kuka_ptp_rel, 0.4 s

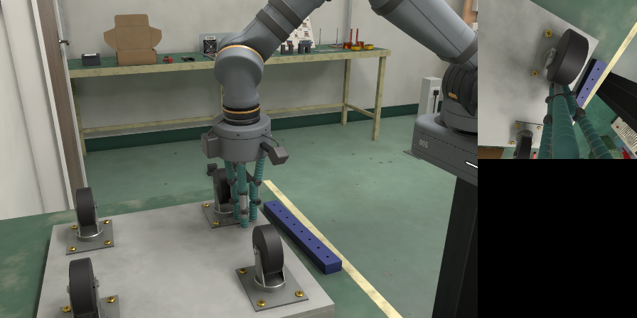R joints -45 62 42 95 -22 52 -2, 545 -32 826, -4 -9 -100, -38 -92 10, 19. Torso joints 695. Base. Camera 754 651 1215, -26 -90 -36, -96 29 -2

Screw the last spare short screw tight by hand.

PTP_REL {A1 2.86, A2 -2.05, A3 -5.79, A4 12.41, A5 4.17, A6 -13.22, A7 -45.48}
GRIP(18.9)
